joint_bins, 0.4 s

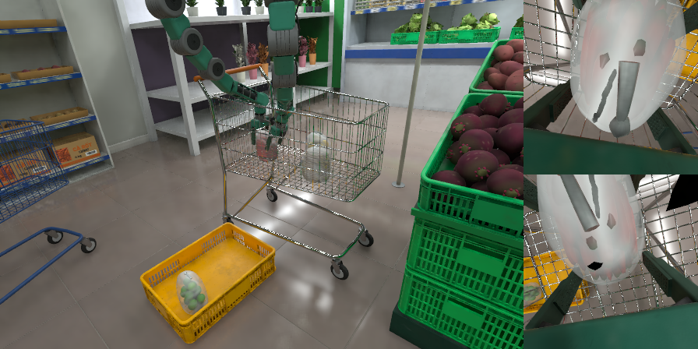R joints -18 2 21 37 40 -55 -52, 423 -20 599, 14 38 -91, 93 -36 0, 104. L joints -22 23 5 33 13 -73 -66, 459 80 612, 3 10 -99, -93 36 1, 104. Torso joints 358. Base. Camera -1084 -580 1220, 82 35 -45, 36 -93 -7

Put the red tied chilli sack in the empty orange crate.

124 137 123 122 129 133 128 157 123 130 127 126 127 129 133 157 128 128 128 128
